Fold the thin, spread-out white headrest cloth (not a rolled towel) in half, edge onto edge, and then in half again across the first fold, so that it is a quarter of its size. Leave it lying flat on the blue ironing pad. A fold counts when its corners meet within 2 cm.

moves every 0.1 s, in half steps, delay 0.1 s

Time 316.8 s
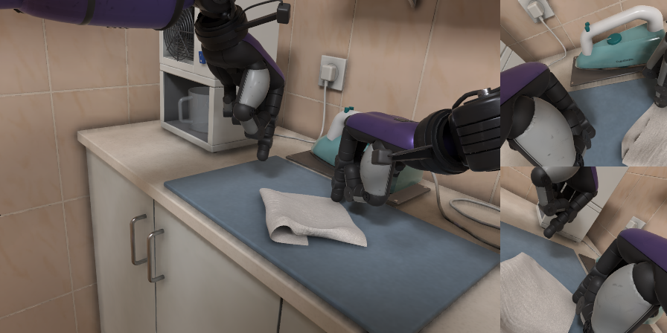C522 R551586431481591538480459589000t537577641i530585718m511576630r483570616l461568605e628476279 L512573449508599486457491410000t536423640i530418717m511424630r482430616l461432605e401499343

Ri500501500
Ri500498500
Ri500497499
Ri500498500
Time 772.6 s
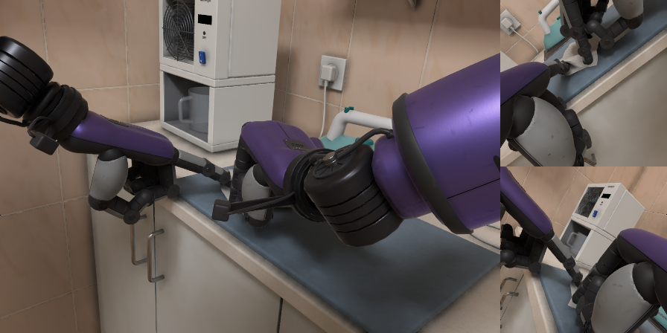C522 R502586418473580554487442580000t537577640i530585718m511576630r483570616l461568605e612477300 L462601417511599509422514438060t537423640i548249670m510424630r482430615l461432604e343457344

Le524512507
Le524512507
hold
Ri500497499
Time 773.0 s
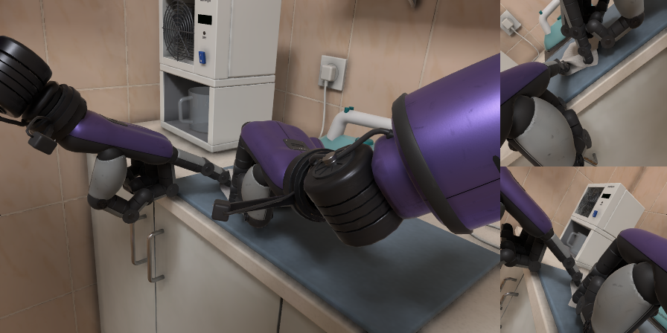C522 R502586419473580554487442580000t537577640i530585718m511576630r483570616l461568605e612477300 L462601417511599509422514439060t537423640i548249670m510424630r482430615l461432604e342458344

hold
hold
Ri500497499 L499500499e526508505
L497502500e521512507
Ri500496499 L496502501499496499500e517516508
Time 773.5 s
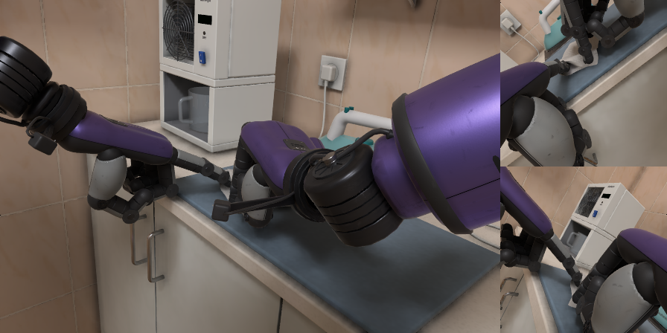C522 R502586419473580554487442580000t537577640i530585718m511576630r483570616l461568605e612477300 L462601417511599509422514439060t537423640i548249670m510424630r482430615l461432604e343458344

L492502503e516520510
L492500506e514518508
L490502507e516514507
Ri500496498 L490500507e518512507
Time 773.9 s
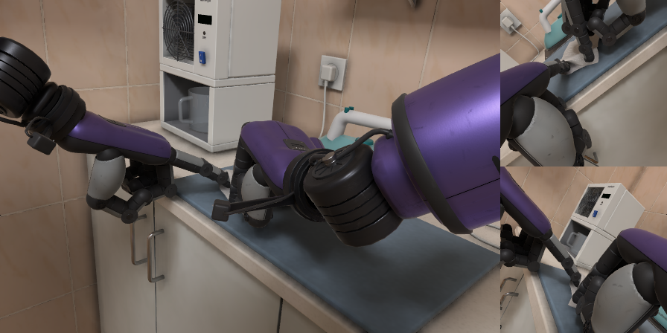C522 R502586419473580554487442580000t537577640i530585718m511576630r483570616l461568605e612477300 L461602418511599509422514439060t537423640i550249670m510424630r482430615l461432604e341459344

Ri501495498 L489500506e518512507
Le518514507
Le520516508
Ri501495498 Le526508505
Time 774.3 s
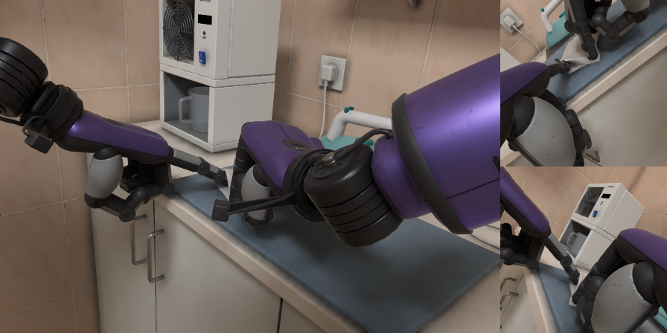C522 R502586419473580554487442580000t537577640i530583718m511576630r483570616l461568605e612477300 L460602419511599509422514439060t537423640i550249670m510424630r482430615l461432604e339460345

Le528506505
Le530504504
Ri500498499 Le528508505
Ri500497499 L497502497e528508505
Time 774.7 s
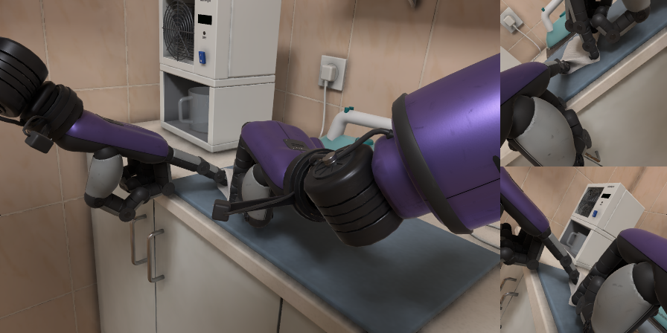C522 R502586419473580554487442580000t537577640i531581717m511576630r483570616l461568605e612477300 L460602420511599509422514438060t537423640i549249670m510424630r482430615l461432604e339461345

Ri501495498 Le528508505
Ri501493497 Le530504504
Ri501493497 Le531506505
Ri501493497 Le530504504
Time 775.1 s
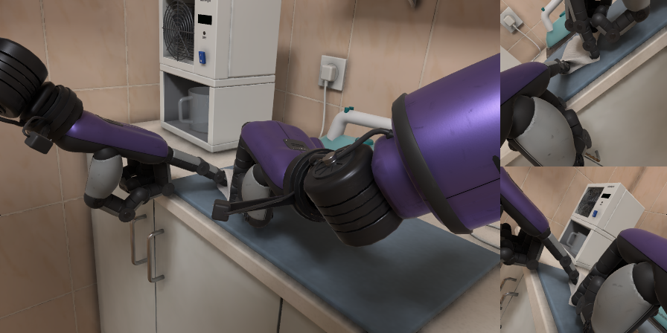C522 R502586419473580554487442580000t537577640i531579716m511576630r483570616l461568605e612477300 L460602420511599509422514439060t537423640i549249670m510424630r482430615l461432604e339461345

Ri501493497 Le531506505
Ri501492497 Le528508505
Ri501492497 L498498493e521512507
Ri501493497 L500496483497496500500e513514507
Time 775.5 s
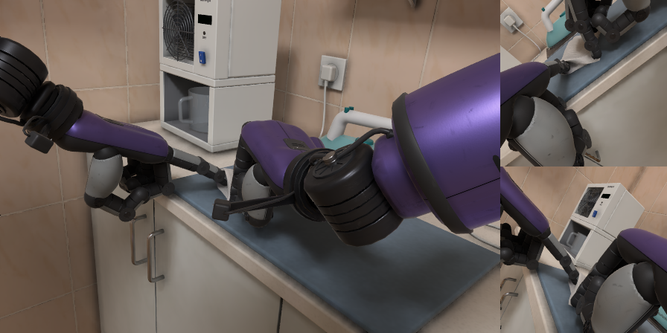C522 R502586419473580554487442580000t537577640i532575714m511576630r483570616l461568605e612477300 L460602420511599509422514438060t537423640i549249670m510424630r482430615l461432604e338461345

Ri501494497 L497492475e490520507
L481494468e470528508
R499502496i501496498 L471494464e455532506
R500498494 L465494464e452532504
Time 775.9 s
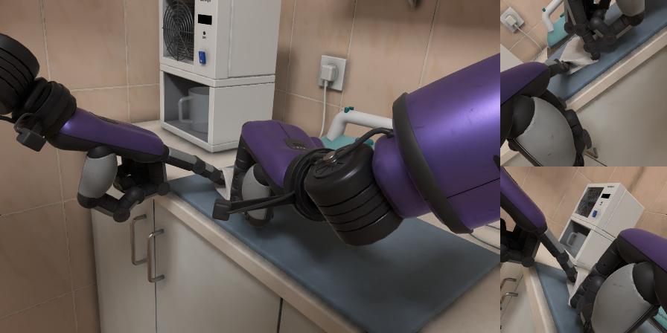C522 R502586419473580554487442580000t537577640i532573713m511576630r483570616l461568605e612477300 L457600415510599509424514437060t537423640i547249670m510424630r482430615l461432604e331465345

R501492493i500497499 L465492464e458526501
R503484491 L467490465e467512496
R504474490i499503501 L470484468e479498493
R510476484499500499500i498509504 L476482474e491492494
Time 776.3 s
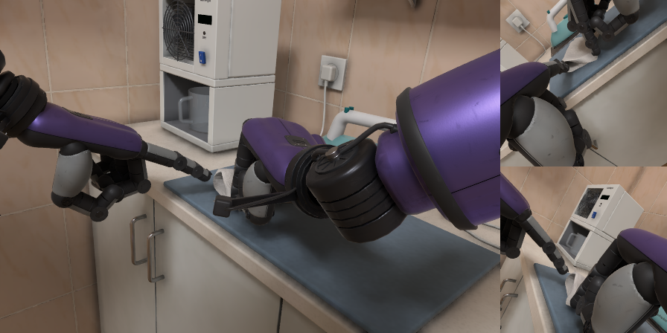C522 R502584418473580554487442580000t537577640i532572713m511576630r483570616l461568605e613476299 L450597410511599510424515437060t537423640i547249670m510424630r482430615l461432604e315471344

R508486489i498511505 L488488483497502500500e511490500
Le523494505
R500502500i499504501
hold
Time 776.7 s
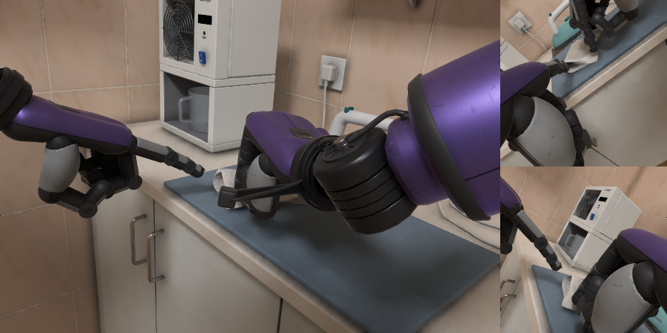C522 R504581416474581553487443581000t537577640i530582717m511576630r483570616l461568605e614473297 L448594408512599509424515437060t537423640i547249670m510424630r482430615l461432604e309471342

Ri500501500
Ri500499500
Ri500500501
Ri500499500
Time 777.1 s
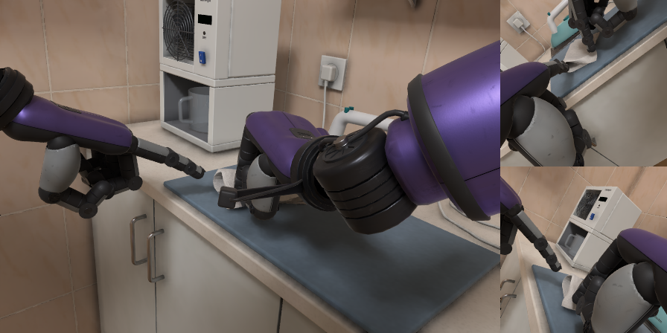C522 R504581416474581553487443581000t537577640i530584718m511576630r483570616l461568605e614473297 L448594407511599508424514437060t537423640i547249670m510424630r482430615l461432604e310470342

R510490496497500500500i500499500 L499492496500502500500
R527474493493498499500 L496482496500506497500e507496501
R548462491491496497500 L493468496498508493500e499498499
R569462492489498497500 L493456496497510492500e487502496
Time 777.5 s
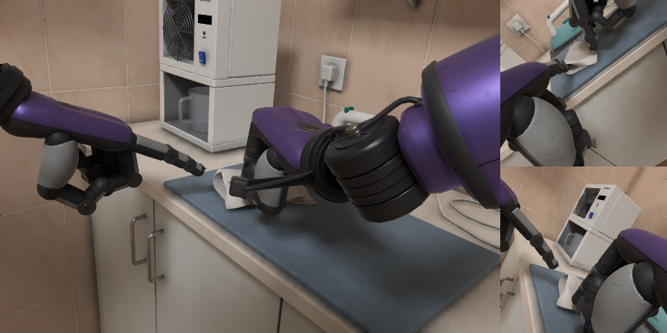C522 R508579415474582550486445582000t537577640i530582717m511576630r483570616l461568605e616470294 L447592407513599508422515439060t537423640i547249670m510424630r482430615l461432604e309469342

R583474497490498499500 L503442503497510489500e483512497
R591486507 L517432511500508486500e490514502
R591498516 L531430519503506486500
R588500521 L540430528503504486500
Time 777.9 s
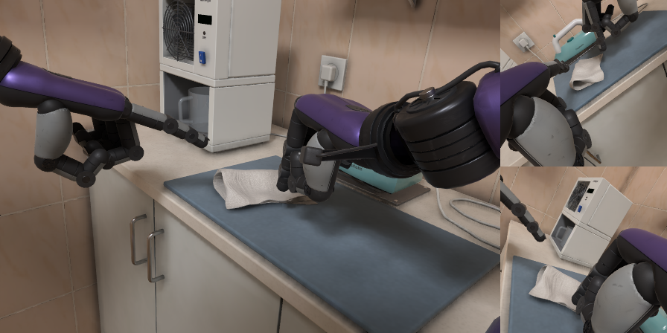C522 R525575416474585545484450585000t537577640i530581717m511576630r483570616l461568605e624466280 L450579410522597506419522445060t537423640i547249670m510424630r482430615l461432604e303468339

R580502527 L549440528503502483500
R571504536 L557450527505502480500
R559506534 L565460519505504480500
R547510529 L567472509504504482500
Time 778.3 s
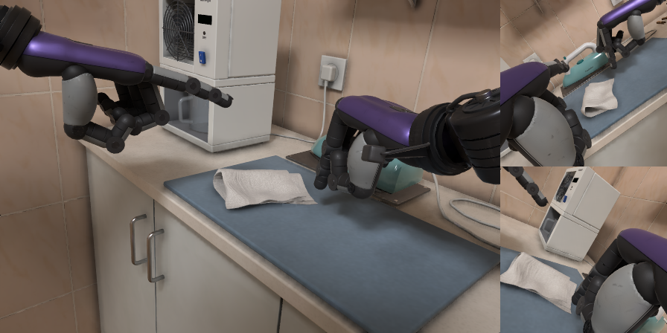C522 R542576423473585545483450585000t537577640i530581717m511576630r483570616l461568605e631472272 L462566416533594507420532449060t537423640i547249670m510424630r482430615l461432604e305471341

R534510522 L559482499505502483500
R523508514 L548490496505500486500e524558524
R513504507 L532494495504500490500e513566521
Le503554514
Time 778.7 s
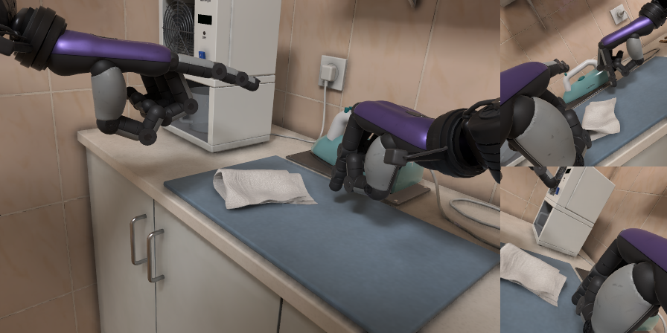C522 R549578427473585545484450585000t537577640i530581717m511576630r483570616l461568605e632477272 L475562418542591508422540451060t537423640i547249670m510424630r482430615l461432604e310478345

hold
R499496496
hold
Li488545538
